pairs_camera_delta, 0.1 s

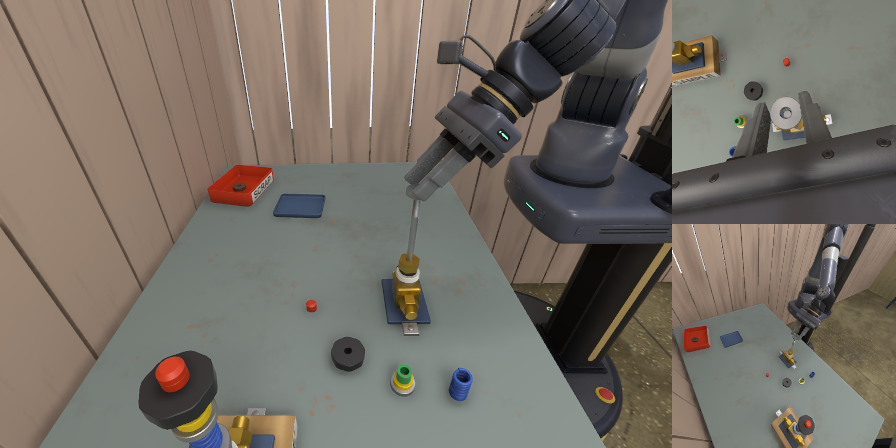R 113 -56 456, -61 68 40, -9 -56 83, 33. Base. Camera 444, -3 -83 -56

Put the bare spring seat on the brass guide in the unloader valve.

position x=+0 y=+6 z=+4 grip=-32 | base forward=+0 left=+0 turn_left=+0.0
